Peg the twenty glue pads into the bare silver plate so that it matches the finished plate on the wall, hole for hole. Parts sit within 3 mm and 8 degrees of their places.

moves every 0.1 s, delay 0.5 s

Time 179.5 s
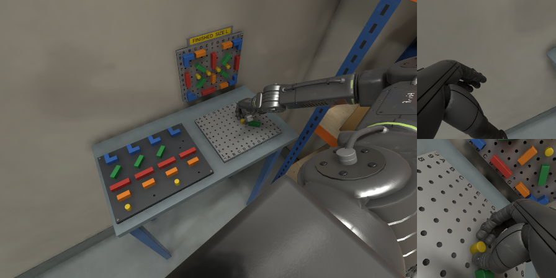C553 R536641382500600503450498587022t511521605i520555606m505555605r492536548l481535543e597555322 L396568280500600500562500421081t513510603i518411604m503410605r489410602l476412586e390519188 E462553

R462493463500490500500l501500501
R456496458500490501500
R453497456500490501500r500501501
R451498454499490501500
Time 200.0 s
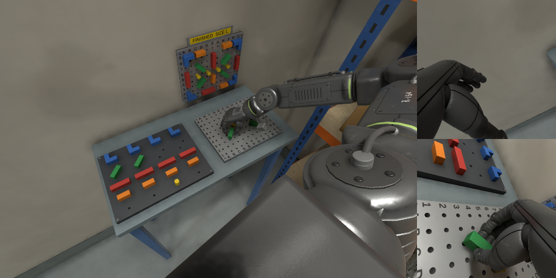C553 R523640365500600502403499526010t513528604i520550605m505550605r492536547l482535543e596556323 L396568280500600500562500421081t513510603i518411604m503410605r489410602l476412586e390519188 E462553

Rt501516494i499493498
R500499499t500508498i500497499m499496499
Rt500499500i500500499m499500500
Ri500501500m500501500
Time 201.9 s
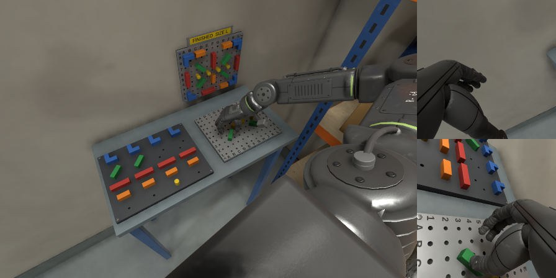C553 R519634361500600501401500514030t512518605i520560605m505560605r492534554l482533549e596555322 L396568280500600500562500421081t513510603i518411604m503410605r489410602l476412586e390519188 E462553

R459499456499484501500
R459499456499483501500
R459500456499483500500
R460501456500483500500
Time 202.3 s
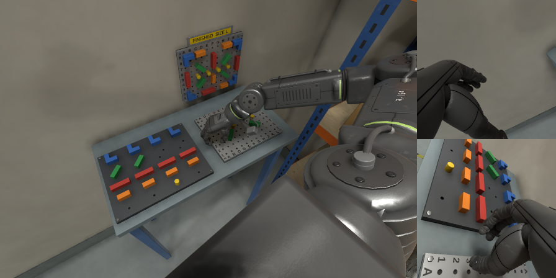C553 R507633348500600501400500495030t512518605i520560605m505560605r492534555l482533550e593557326 L396568280500600500562500421081t513510603i518411604m503410605r489410602l476412586e390519188 E462553

R464504461500484500500
R469506466500484500500
R477508474499485500500
R484508482499487500500
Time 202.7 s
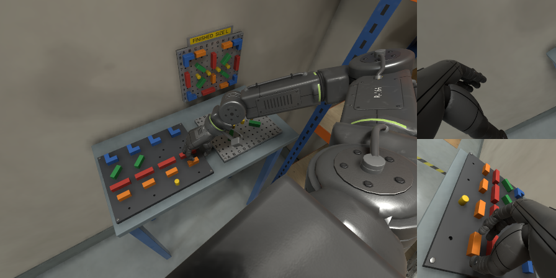C553 R494633334500600500403500477030t512518605i520560605m505560605r492534556l482533550e585560332 L396568280500600500562500421081t513510603i518411604m503410605r489410602l476412586e390519188 E462553

R491508489
R495507493500495501500
hold
R500502498
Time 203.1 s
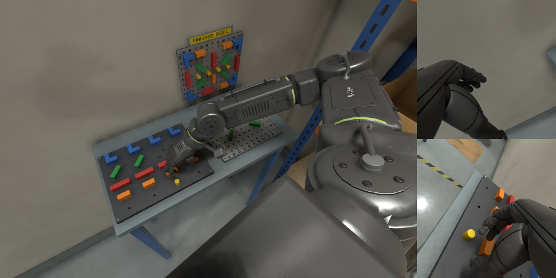C553 R482634322500600500409500459030t512518605i520560605m505560605r492534556l482533550e573564338 L396568280500600500562500421081t513510603i518411604m503410605r489410602l476412586e390519188 E462553

hold
hold
hold
hold
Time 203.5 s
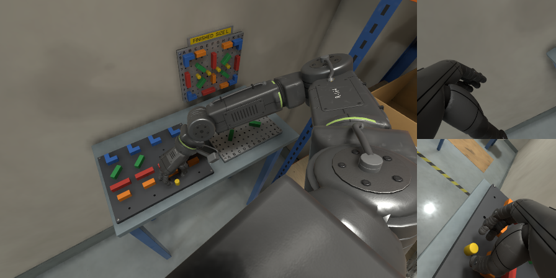C553 R479637319500600500413500451030t512518605i520560605m505560605r492534556l482533550e567567340 L396568279500600500562500421081t513510603i518411604m503410605r489410602l476412586e390519187 E462553

R501500500
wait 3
R502505499t501503500i500498500m500497500
R502511499t501506500i500496500m500495500
R502514499i500496500
R501513499t500505500i500496500m500495500
Rt500504500i500496500m500495500
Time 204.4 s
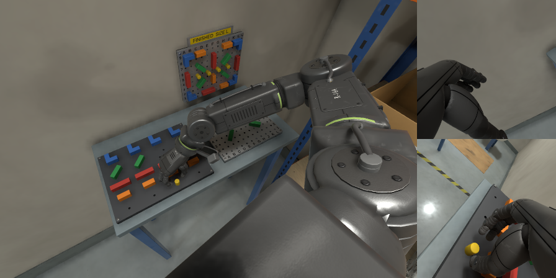C553 R479638319500600500413500450030t512518605i520560605m505560605r492534556l482533550e567567340 L396568279500600500562500421081t513510603i518411604m503410605r489410602l476412586e390519188 E462553

Rt500504500i500496500m500495500
R501501499t500504500i500496500m500495500
Rt500505500i500496500m500495500
R501500499500500499500t500505500i500496500m500495500
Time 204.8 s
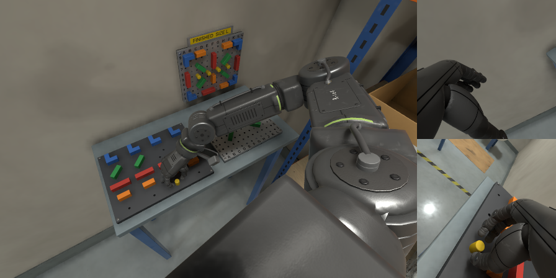C553 R479641319500600500413500450021t513523605i520557605m505556605r492534556l482533550e566568340 L396568279500600500562500421081t513510603i518411604m503410605r489410602l476412586e390519188 E462553

Rt499500500i500495500m500500499
Rt500504499i500499500m500498499
Rt501511496i499496498m500495497r500500499l500500498
R501498500t502518493i498494497m500491496r500500497
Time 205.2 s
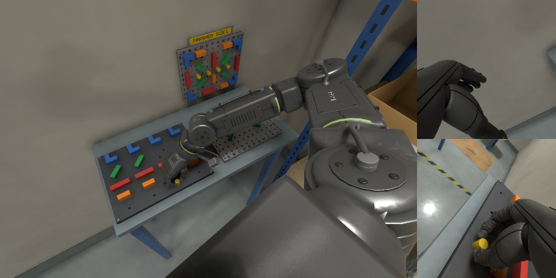C553 R479642319500600500413500450012t513527605i520552605m505550605r492534556l482533550e566569340 L396568279500600500562500421081t513510603i518411604m503410605r489410602l476412586e390519187 E462553

R501495499t501514495i499495498m500493497l501500498
R500491499t501512496l501500498
R501487499i499494498r500500498
R502483502r500500498l500500498
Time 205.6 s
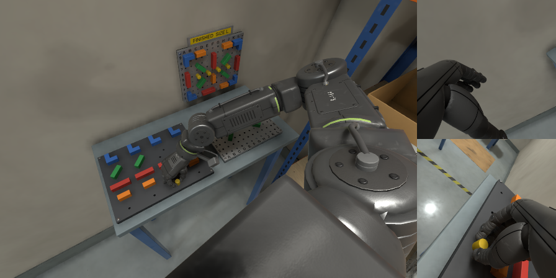C553 R479642319501600500413500450010t513528605i520550606m505550605r492534556l482533550e566569340 L396568279500600500562500421081t513510603i518411604m503410605r489410602l476412586e390519188 E462553

R505480505e507486501
R510478512r500500498l500500498e512485499
R516478520
R523481530r500500498l500500498
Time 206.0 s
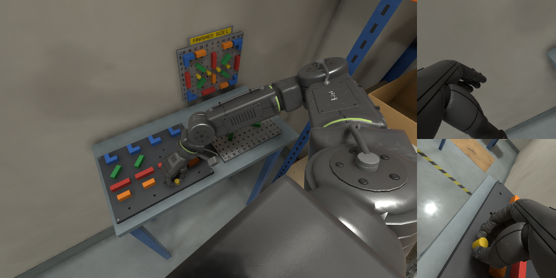C553 R479641319501600500413500450007t513530604i520550605m505549605r492534553l483533548e566569340 L396568279500600500562500421081t513510603i518411604m503410605r489410602l476412586e390519187 E462553

R530485539
R534490544
R536495547t500512496i498493498m499492497r499501498l500501499
R536498547t501514495i498492497m499491496
